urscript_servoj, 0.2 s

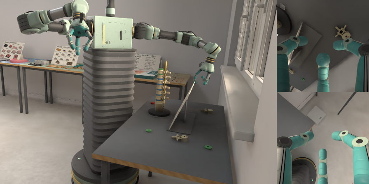R joints 88 60 -67 123 106 -121 -139, 527 -328 436, 57 -14 -81, -49 -85 -20, 44, tips 0 -30 147, 26 15 147, -26 15 147. L joints 75 73 -87 77 129 -98 -39, 427 526 205, -8 -19 -98, -33 93 -15, 48, tips 0 32 139, 38 -22 147, 18 11 95. Torso joints 447. Base. Camera 1597 -572 523, -86 45 -25, 45 89 5
servoj([1.5339, 1.0515, -1.1729, 2.1483, 1.8538, -2.1050, -2.4299]) # right
rq_move(176) # right
set_thumb([0.000, -0.030, 0.147]) # right
set_index([0.026, 0.015, 0.147]) # right
set_middle([-0.026, 0.015, 0.147]) # right
servoj([1.3011, 1.2799, -1.5141, 1.3472, 2.2569, -1.7129, -0.6822]) # left
rq_move(169) # left
set_thumb([0.000, 0.032, 0.139]) # left
set_index([0.038, -0.022, 0.147]) # left
set_middle([0.018, 0.011, 0.095]) # left
set_torso([0.447])
set_base([0.000, 0.000, 0.0000])

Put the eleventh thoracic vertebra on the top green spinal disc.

servoj([1.2314, 1.3422, -1.5097, 1.3929, 2.1849, -1.4751, -0.5083]) # left
set_index([0.038, -0.021, 0.147]) # left
set_middle([0.017, 0.011, 0.095]) # left
set_base([0.000, 0.000, -0.0003])
